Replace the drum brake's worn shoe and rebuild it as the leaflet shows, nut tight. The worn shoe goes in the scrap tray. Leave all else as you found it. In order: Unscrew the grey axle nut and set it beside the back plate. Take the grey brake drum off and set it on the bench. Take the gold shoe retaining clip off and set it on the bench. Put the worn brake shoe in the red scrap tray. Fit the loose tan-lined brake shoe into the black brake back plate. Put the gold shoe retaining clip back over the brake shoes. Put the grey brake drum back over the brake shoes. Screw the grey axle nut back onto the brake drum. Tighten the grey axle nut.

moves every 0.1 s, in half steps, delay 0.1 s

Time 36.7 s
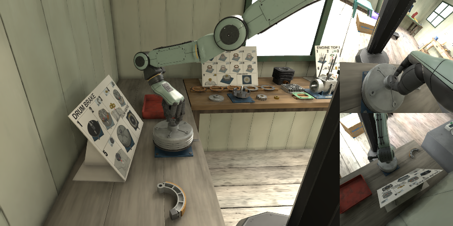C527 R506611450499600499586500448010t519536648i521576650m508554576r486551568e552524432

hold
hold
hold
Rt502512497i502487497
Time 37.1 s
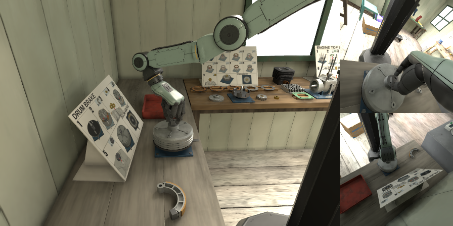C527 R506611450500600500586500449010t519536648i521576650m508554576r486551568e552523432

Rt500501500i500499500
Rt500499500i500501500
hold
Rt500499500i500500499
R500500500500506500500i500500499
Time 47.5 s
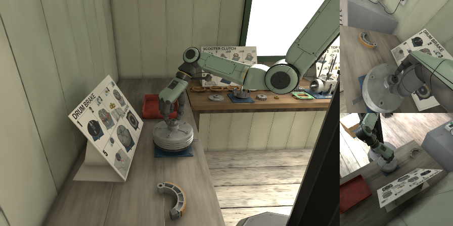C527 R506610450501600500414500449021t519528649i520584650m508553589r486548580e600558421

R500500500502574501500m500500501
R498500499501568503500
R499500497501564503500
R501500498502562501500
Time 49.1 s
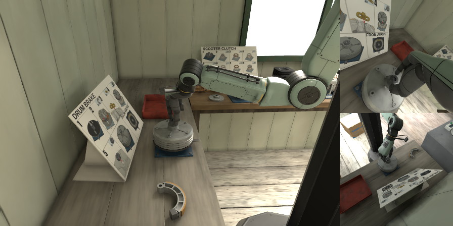C527 R506610450499600500482500598021t519528649i520584650m508553589r486548580e601560407

R498500499501564498500
R501500498499534497500
R501498498499510497500
hold
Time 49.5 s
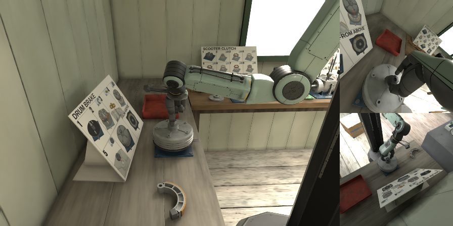C527 R506610450500600500512500599021t519528649i520584650m508553589r486548580e592557407

R500500500500500500500
hold
R500500500
Rt500503500i500497500
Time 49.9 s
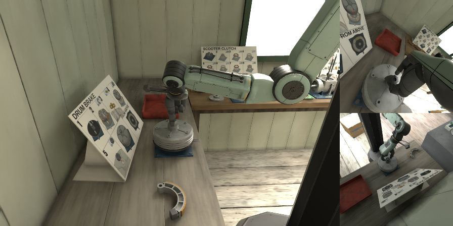C527 R506610450500600500512500599021t519528649i520584650m508553589r486548580e592557407

Rt500505500i500495500
R500500500t500505500
Rt500504500i501494500
Rt500504500i501495500
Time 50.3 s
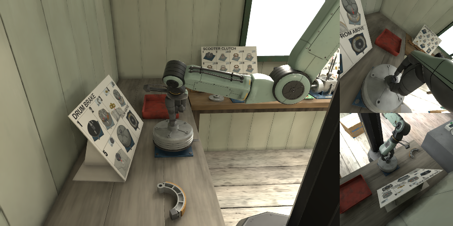C527 R506610450500600500512500599015t519533649i520580650m508553589r486548580e592557407

Rt500499500i500495500
R500500500500488500500t500502499i500497499
R500500500500456500500t502512497i502488496m500500498r500500498
R501500498500432500500t502522494i503480493m500500496r500500496
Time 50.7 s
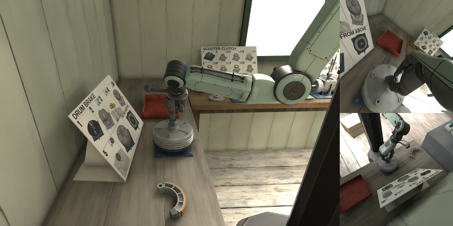C527 R506610450500600500497500600012t519534648i521576650m508553589r486548579e596559407

R503500499500426500500t503525492i504476491
R503500499499430502500t502524492m500500496r500500496
R503500499499432502500t502524492i504476491m500500496r500500497
R502500501501436503500m500500496r500500497
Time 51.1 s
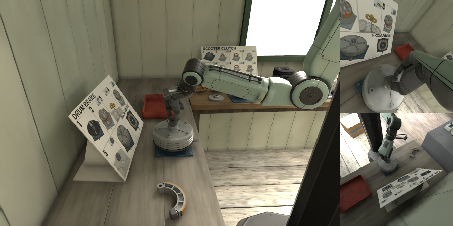C527 R506610450501600500446501584010t520536648i521576650m508553584r486549574e609562407

R502498501501440503500m500500496r500501497
R502498501500442500500
R502500501500444500500m500500497r500501497
R502500501499444502500m500500497r500501497
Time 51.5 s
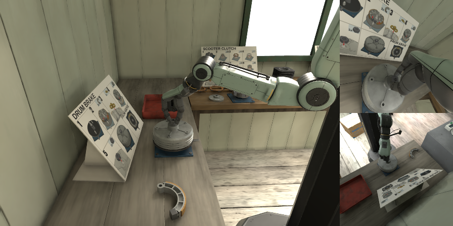C527 R506610450501600501415500553010t520536648i521576650m508553580r486550571e614563407

R502498501499442502500
R502498501499442502500m500501497r500501498
R502500501498442499500
R502500501498440499500
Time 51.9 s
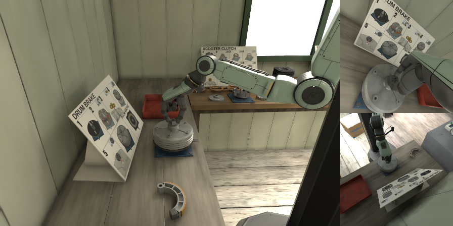C527 R506610450500600501401500512010t520536648i521576650m508554576r486551568e612562411

R502498501500438500500
R502498501500438500500
R502500501498432499500
R502498501498426499500
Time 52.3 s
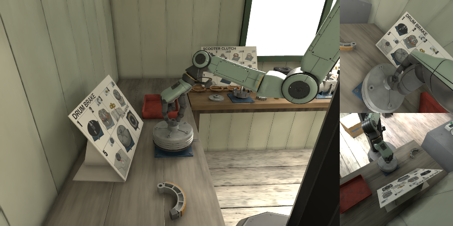C527 R506610450500600501407500464010t520536648i521576650m508554576r486551568e604560418

R501498503498422499500
R501500503498418499500
R501498503498414499500
R499498502499412497500
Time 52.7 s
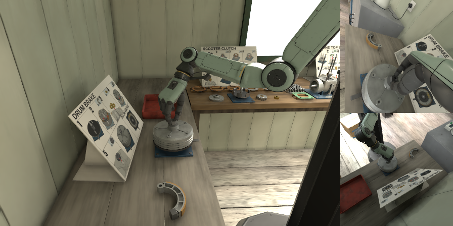C527 R506610450499600501438500422010t520536648i521576650m508554576r486551568e594555426

R499500502499410497500
R501498503499412497500
R500498500499414497500
R500498500501414498500
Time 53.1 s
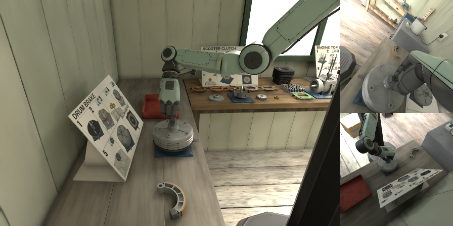C527 R506610450499600500508500400010t520536648i521576650m508554576r486551568e572540436

R499498502501414498500
R499498502501414498500
R500498500501412498500
R500498500501410498500
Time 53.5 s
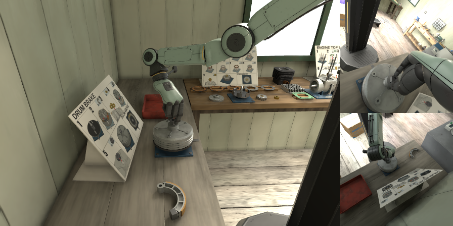C527 R506610450499600500567500426010t519536648i521576650m508554575r486551568e557527435

R500498500501434498500
R500498500501470498500
hold
hold
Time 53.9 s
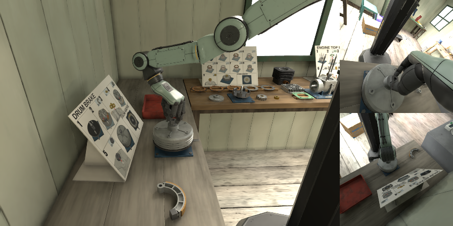C527 R506610450500600499586500449010t520536648i521576650m508554575r486551568e552524432

Rt501517495i503482494r500501500
Rt500505499i501495499r500501500
Rt500499500i500501500r500499500
Rr500499500
hold
R500500500500506500500t501500500i500500499
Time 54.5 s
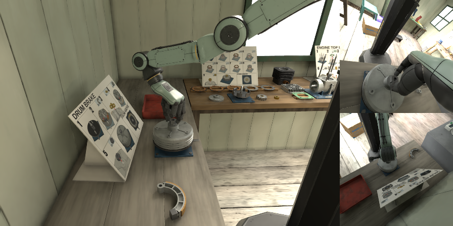C527 R506610450500600500586500449013t519534648i521578650m508554575r486551568e552524432

R500500500500538500500t500497500i499503500
R500500500500572500500t500494500i499506500m500500502r500499504
R502500501500584500500i499506500m500499507r500499506
R502500501500586500500t500497500i499503500r500498509
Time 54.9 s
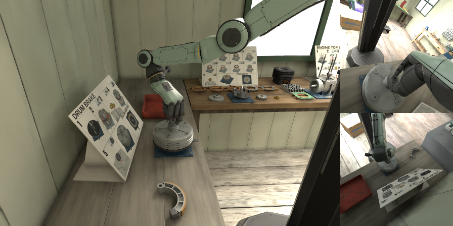C527 R506610450500600501556500417021t519529648i520583650m508554578r486550571e558528436

R501500498499586502500m500500507r500499507
R501502498499586502500i500499500m500502505r500499505
R503500499499576502500m500501504
R503500499499544502500r500500502
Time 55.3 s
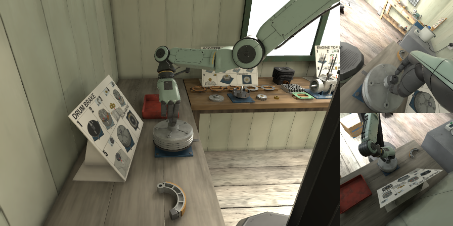C527 R506610450501600501497501400022t519528648i520584650m508554586r486548579e574542436

Rm500500502
Rm500500502
hold
Rm500499501
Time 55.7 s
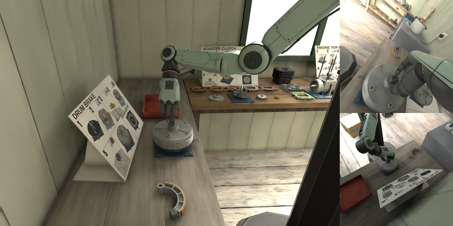C527 R506610450500600501491501400022t519528648i520584650m508554588r486548580e576543435

Rm500499502
Rt500503500i500497500
Rt500504500i500496500
Rt500504500i500496500
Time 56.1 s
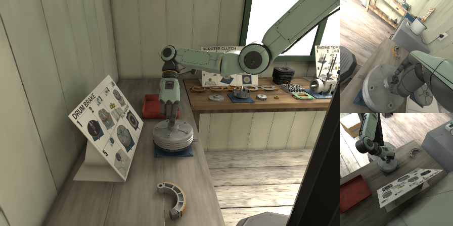C527 R506610450500600500491500400019t519530648i520583650m508553589r486548580e576543435

Rt500504500i500496500
Rt500503500i500496500
Rt500503500i501495500
R500498500500484500500t500503500i500499500
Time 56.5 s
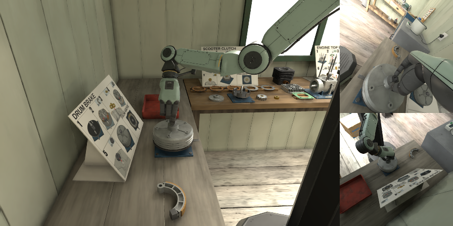C527 R506610450500600500492500400012t519534648i520578650m508553590r486548580e576543435

R500498500500462500500t500499500i500498500
R498498499500452500500t501509498i502489497m500500498r500500498
R498498499500450500500t501518495i503479494m500499496r500500496
R500496500500448500500t502524492i504474491
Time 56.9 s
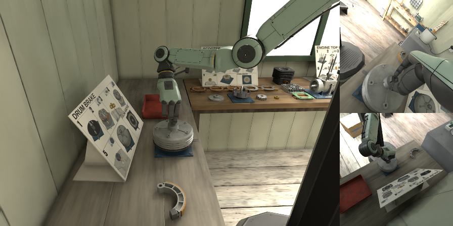C527 R506610450499600500524500403011t520535648i521577650m508553588r486548578e568537437

R500494500501448498500t502524492i504476491m500500496r500500496
R500494500501448498500t503525492i504476491m500500496r500500497
R500496500500450500500m500500496r500500497
R500498500501466498500t504525492m500500496r500501497
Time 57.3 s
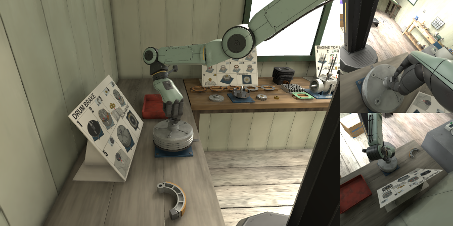C527 R506609450499600500560500420009t518536648i521576650m508552583r486549573e559529436

R498498499501486498500
Rt505525492m500500496r500501497
hold
Rm500501497r500501497
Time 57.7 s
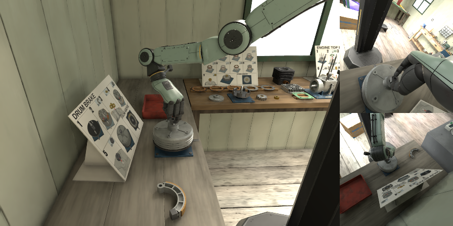C527 R506609450500600500565500424010t518536648i521576650m508552578r486550570e557527435

hold
hold
R500496500500514500500m500501499r500501499
R500490500500532500500
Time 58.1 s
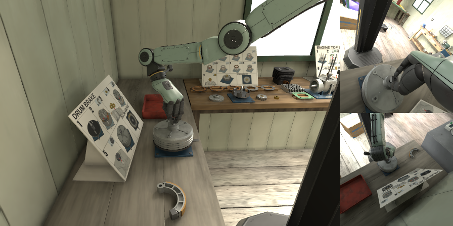C527 R506609450500600500561500421010t519536648i521576650m508554576r486551568e558528436

R502486501500546500500
R503484499500552500500
R502484492499548502500
R502486480499540502500
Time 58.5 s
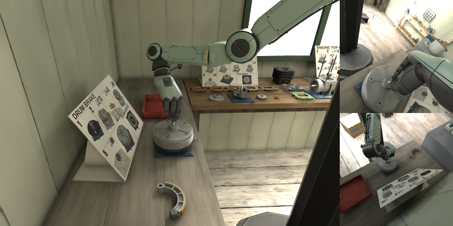C527 R506605449500600500529500404010t519536648i521576650m508554576r486551567e567536436

R504492461500534500500
R505500438500530500500
R506506437499538502500
R505508450497550501500
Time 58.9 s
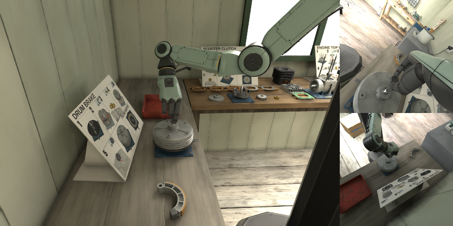C527 R507605439500600501502501400010t519536648i521576650m508554576r486551567e577546429

R504508461497556501500
R504508465500560500500t505525492i504476492
R503510463500560500500
R503510463499560502500
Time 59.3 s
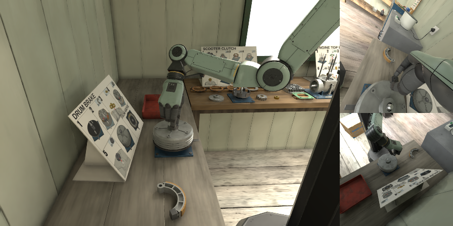C527 R508606430501600500459501409010t519536648i521576650m508554576r486551567e592555421

R503510463499558502500
R505512464501558503500
R504512465502560501500
R504512465500560500500
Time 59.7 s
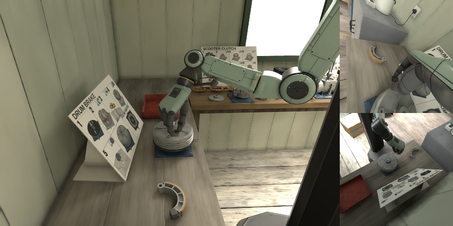C527 R509608423501600500427501432010t519536648i521576650m508554576r486551567e603560414

R503512463499560502500
R503512463501558503500
R503510467502552501500
R501510473502542501500
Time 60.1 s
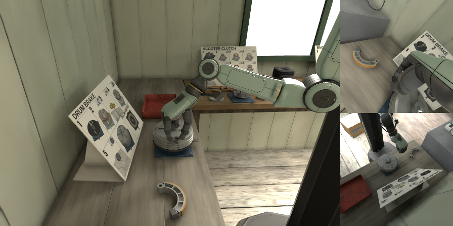C527 R510611414501600500403501474010t519536648i521576650m508554576r486551567e619563404

R500508484502526501500
hold
hold
hold
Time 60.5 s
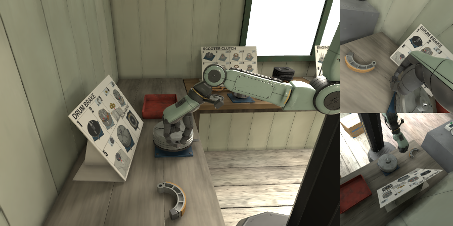C527 R509612412500600500401500486010t519536648i521576650m508554576r486551567e622564403

hold
R500504500e502506501
R500516500e502518501
R500532500e502532501
R500544500t506525492e503540499
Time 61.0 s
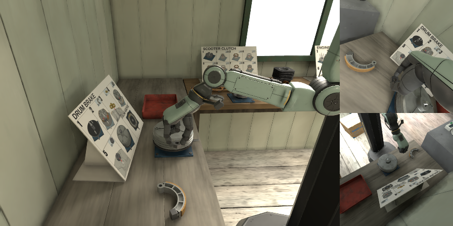C527 R510614412500600500401500485010t519536648i521576650m508554576r486551567e622567403

R500550500e503542499
R500548500e503542499
R500542500e503542499
R500540500e503542499
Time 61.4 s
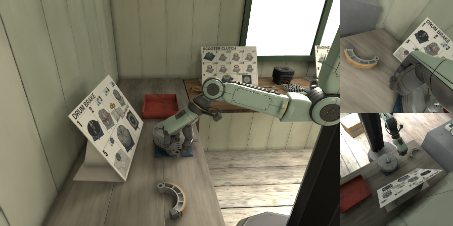C527 R510625412500600500401500485011t521536649i521576650m508554576r486551567e622577403

R500540500e502542501
R500540500e500542500
R500540500t502525491e500542500
R500538500e500542500
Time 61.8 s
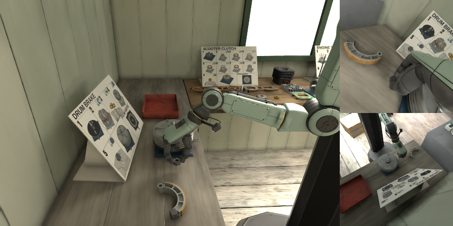C527 R510634412500600500401500485011t521536649i521576650m508554576r486551567e622586403

R500530500e500542500
R500516500e500528500
hold
hold
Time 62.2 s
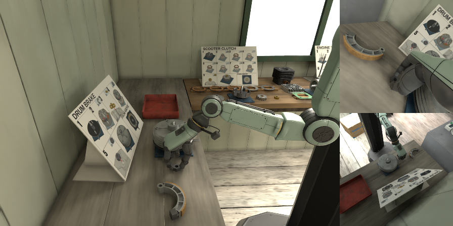C527 R510639412500600500401500485010t520536648i521576650m508554576r486551567e622592403

hold
hold
Rt502517495i503482494
Rt501505499i501495499
Rt500499500i500501500
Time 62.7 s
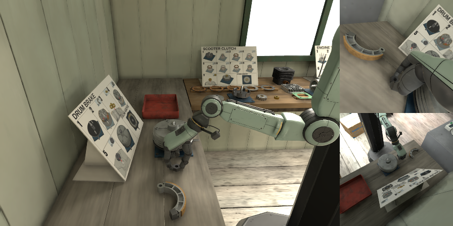C527 R510639412500600500401500485011t520536648i521576650m508554576r486551567e622592403

hold
Ri500501500
R500498500t500499500
R500478500t500497500i499503500
R501452503497502501500t500493500i499507499m500500502r500499504
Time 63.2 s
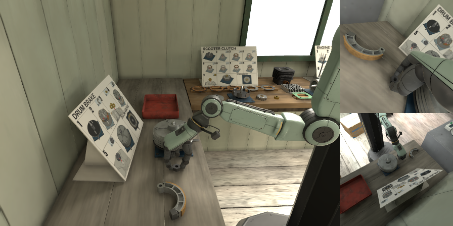C527 R510639412501600500401501485014t520533648i521579651m508554576r486551567e622592403

R499426513493512501500t500490500i499510499m500498508r500499506
R498410529487522499500t499489500i499511500m500499507r500499506
R497414546478534499500t500489500i500510500m499500507r500499506
R497430558470544499500t500492500i500507500m499500506r500499506
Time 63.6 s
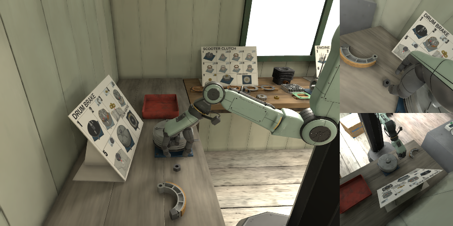C527 R509622416499600493400499497031t520522648i519590650m508553583r486550574e618591405

R498448564468548503500t500496500m500499506r500499505
R498460564469548506500r500499503
R499472562472548509500
R502480561472550512500
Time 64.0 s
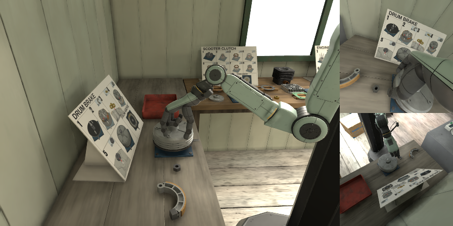C527 R508611429489595471406500533038t520516648i519596650m508552589r487549580e617591407

R503488559473550515500
R503494559474548517500
R504502558477548519500
R503510555481548521500
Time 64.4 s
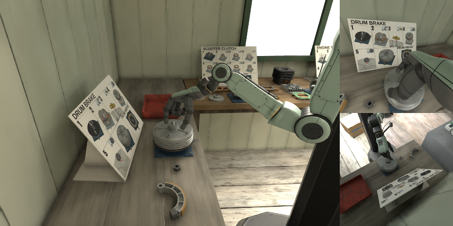C527 R508608442466585460424500565038t520516648i519596650m508552590r487548580e623592405

R503522543485540519500
R503532532489530515500
R500538516496516507500
R500538504501506503500
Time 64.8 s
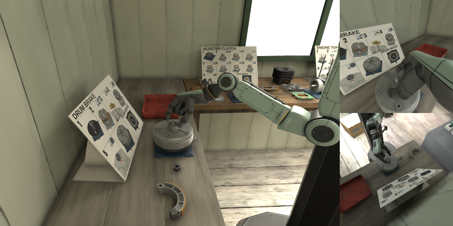C527 R507613451445575462444501583038t520517648i519596650m508552590r487548580e628592402

R500526500
hold
hold
hold
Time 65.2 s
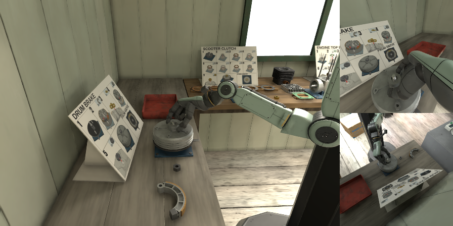C527 R507617451445575463445500584038t520517648i519596650m508552590r487548580e629592401

Rt500504500i500496500
Rt500505500i500495500
Rt500505500i500495500
Rt500504500i500495500
Rt500503500i500495500
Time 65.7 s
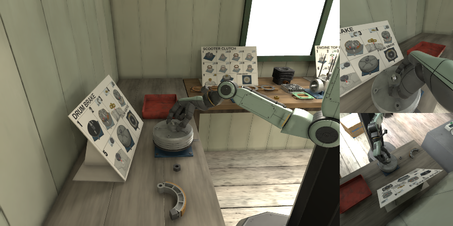C527 R507617451445575464445500584031t520521648i519591650m508552590r487548580e629592401

Rt500503500i500495500
Rt500503500i500496500
Rt500504500i500495500
Rt500504500i500501500
Rt500508499i501491499m500500499r500500499
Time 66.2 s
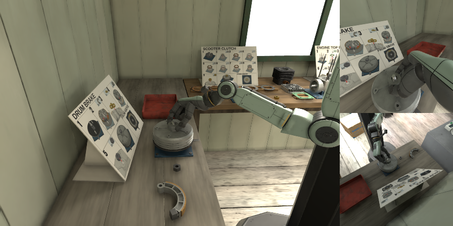C527 R507617451445575463445500583025t520525649i519587650m508552589r487548580e629592401

Rt501518496i503480495m500500496r500500496
Rt502527493i504472492
Rm500500496r500500496
Rt503528493i505472492m500500496r500500497
Rm500500496r500500497
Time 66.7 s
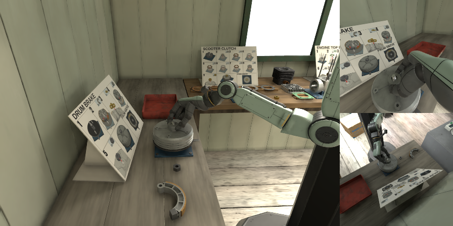C527 R507617451445575463445500583022t519527648i520584650m508552585r487548575e629592401

Rm500500496r500501497
R498484499
R498456499m500500496r500501497
R500430500
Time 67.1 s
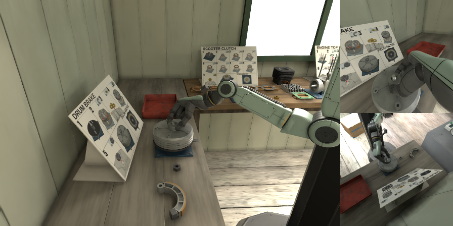C527 R507616451445575463445501584022t518527649i521585650m508552580r487549572e629592401

R507422499m500501497r500501497
R511418488500498500500
R512418467500494500500
R500428443499488502500t507528492m500501499r500501499
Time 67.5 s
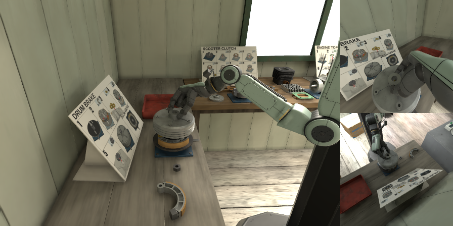C527 R509598447446575463444500583023t517527649i521584650m508553577r486550568e627592403

R486444419499484502500
R472460404499482502500
R463474399499480502500
R460488401500480500500
